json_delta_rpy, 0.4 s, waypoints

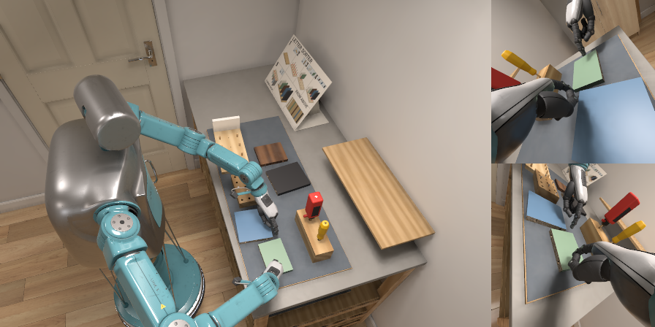R 467 -353 53, -1 0 -100, 73 69 0, 0, tips 32 78 94, 29 110 121, 5 40 64. L 527 -120 44, 1 1 -100, -50 87 0, 0, tips 33 -78 94, 29 -110 121, 5 -40 64. Base. Camera 267 -743 1219, 17 61 -78, 96 -27 0

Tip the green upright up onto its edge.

{"right": {"position": {"x": 53.6, "y": -42.2, "z": 1.9}, "rotation": {"roll": -0.1, "pitch": -0.5, "yaw": 14.6}, "thumb": {"thumb_x": 0.5, "thumb_y": 0.4, "thumb_z": -0.1}, "index": {"index_x": 0.0, "index_y": 0.2, "index_z": -0.5}, "middle": {"middle_x": 0.1, "middle_y": -0.7, "middle_z": -0.1}}, "left": {"position": {"x": 0.2, "y": 0.1, "z": -0.9}, "rotation": {"roll": -0.1, "pitch": 0.1, "yaw": 0.0}, "thumb": {"thumb_x": 0.2, "thumb_y": 0.0, "thumb_z": 0.3}, "middle": {"middle_x": 0.0, "middle_y": 0.0, "middle_z": -0.1}}, "base": {"forward": 0.0, "left": 0.2, "turn_left": 0.0}}
